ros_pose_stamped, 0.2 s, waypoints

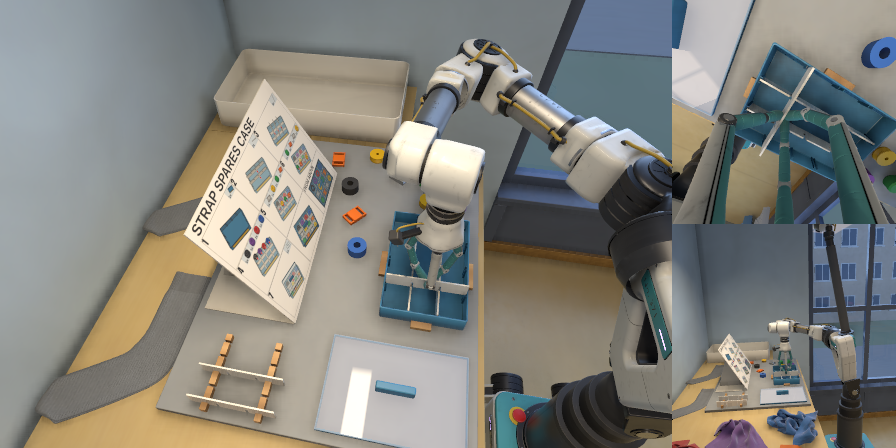R 391 -132 75, 0 3 -100, -3 -100 -3, 0, tips 0 -8 199, 5 3 199, -4 3 199. Base. Camera 464 324 816, 14 -60 -79, -98 -18 -3
pose: {position: {x: 0.3911, y: -0.1318, z: 0.0753}, orientation: {x: -1.000, y: 0.014, z: 0.001, w: 0.015}}
gripper: {position: 0.0000}
thumb: {thumb_x: 0.0000, thumb_y: -0.0075, thumb_z: 0.1987}
index: {index_x: 0.0046, index_y: 0.0031, index_z: 0.1985}
middle: {middle_x: -0.0035, middle_y: 0.0031, middle_z: 0.1991}
base: {forward: 0.0000, left: 0.0000, turn_left: 0.000}

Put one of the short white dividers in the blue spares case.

pose: {position: {x: 0.3909, y: -0.1318, z: 0.0677}, orientation: {x: -1.000, y: 0.014, z: 0.001, w: 0.015}}
gripper: {position: 0.0168}
thumb: {thumb_x: 0.0000, thumb_y: 0.0087, thumb_z: 0.1925}
index: {index_x: -0.0142, index_y: -0.0086, index_z: 0.1891}
middle: {middle_x: 0.0164, middle_y: -0.0099, middle_z: 0.1887}
